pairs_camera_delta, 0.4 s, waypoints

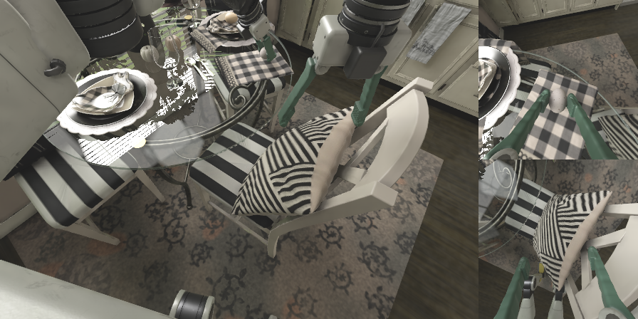R 152 -79 383, 0 52 85, 100 -1 1, 124. L 91 -358 678, 39 12 91, 51 79 -32, 36. Camera 432, 0 -53 -85

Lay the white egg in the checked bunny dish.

R: position x=+0 y=+0 z=+0 | L: position x=-42 y=+15 z=-48 rotation rx=-1.1 ry=-0.2 rz=+0.7 grip=-5
